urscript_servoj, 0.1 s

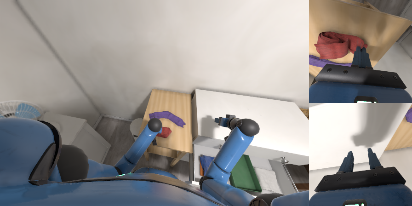R joints 23 5 129 13 -101 -16, 507 -342 457, 59 0 -81, 1 100 0, 44. L joints -30 -4 122 -13 -106 26, 411 80 337, 28 8 -96, -3 100 8, 4. Torso joints 697. Base. Head 11 52. Camera 104 15 1054, 61 12 -78, 20 -98 0
servoj([0.4014, 0.0915, 2.2602, 0.2308, -1.7566, -0.2801]) # right
rq_move(137) # right
servoj([-0.5197, -0.0671, 2.1291, -0.2202, -1.8518, 0.4536]) # left
rq_move(245) # left
set_torso([0.697])
set_base([0.000, 0.000, 0.0000])
set_head([0.2000, 0.9003])

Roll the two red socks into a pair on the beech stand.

servoj([-0.6111, -0.0477, 2.1211, -0.3397, -1.8694, 0.5032]) # left
rq_move(240) # left
set_base([0.000, 0.000, 0.0001])
